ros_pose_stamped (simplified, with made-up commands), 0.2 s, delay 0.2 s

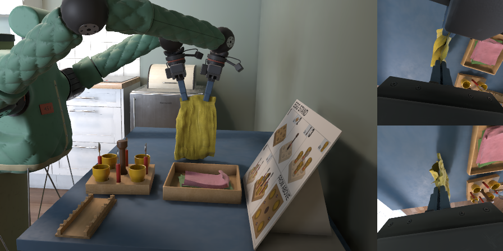R 781 -10 236, -22 -4 -97, 20 -98 0, 3. L 704 -24 237, 23 5 -97, 20 -98 0, 2. Base. Camera 994 -1276 419, -21 95 -22, 98 22 2
right_pose: {position: {x: 0.7814, y: -0.0095, z: 0.2358}, orientation: {x: 0.989, y: 0.098, z: -0.114, w: 0.010}}
right_gripper: {position: 0.0031}
left_pose: {position: {x: 0.7036, y: -0.0240, z: 0.2367}, orientation: {x: -0.988, y: -0.101, z: -0.116, w: 0.012}}
left_gripper: {position: 0.0023}
base: {forward: 0.0000, left: 0.0000, turn_left: 0.000}

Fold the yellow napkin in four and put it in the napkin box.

right_pose: {position: {x: 0.7956, y: -0.0373, z: 0.2599}, orientation: {x: 0.990, y: 0.081, z: -0.111, w: 0.010}}
right_gripper: {position: 0.0057}
left_pose: {position: {x: 0.7175, y: -0.0500, z: 0.2595}, orientation: {x: -0.990, y: -0.082, z: -0.114, w: 0.011}}
left_gripper: {position: 0.0000}
